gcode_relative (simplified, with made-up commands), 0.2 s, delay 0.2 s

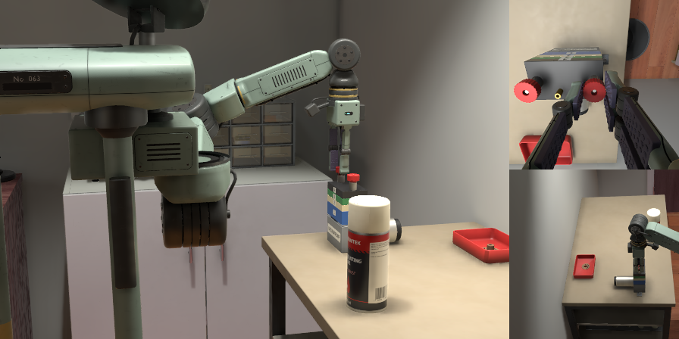R 595 283 179, 0 0 -100, 1 100 0, 24. Base. Camera 93 -1206 486, 20 96 -20, 98 -20 -1

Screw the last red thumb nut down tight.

G91 G1 X0.0 Y0.0 Z0.0 A-0.2 B0.1 C2.0 S0.0
